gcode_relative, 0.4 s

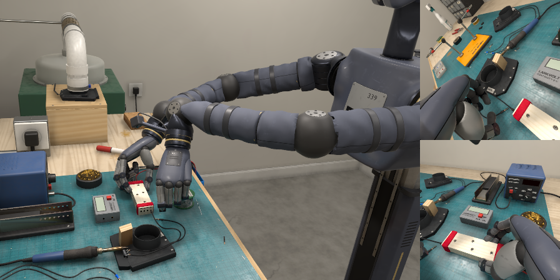R 689 -102 22, -1 59 -81, 100 2 0, 30, tips 16 24 124, 23 69 125, 6 69 125, -10 41 58, -22 41 53. L 650 24 38, 0 0 -100, -39 -92 0, 6, tips 18 -32 106, 18 -62 108, 6 -43 74, -10 -40 66, -22 -40 59. Camera 860 745 533, -36 -85 -39, -93 35 9

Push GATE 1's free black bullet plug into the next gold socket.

T1 G91 G1 X0.0 Y0.1 Z0.0 A0.0 B0.0 C0.0 S14.9
T1 M100 (ring) -0.9 1.4 -1.9
T1 M100 (little) -0.4 0.8 -1.7
T2 G91 G1 X0.2 Y0.9 Z-9.2 A0.0 B0.1 C-0.3 S6.1
